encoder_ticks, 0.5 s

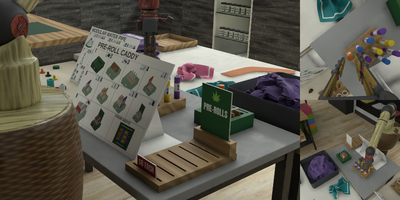R joints -38 48 15 61 0 55 -123, 623 471 153, 0 0 -100, -32 -95 0, 34. Torso joints 330. Base. Camera -61 -1024 598, 39 85 -35, 91 -42 0
1611,2592,2223,2744,2049,2676,652,34,330,0,0,2048

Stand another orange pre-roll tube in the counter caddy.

1612,2598,2228,2744,2050,2665,650,34,330,0,0,2048
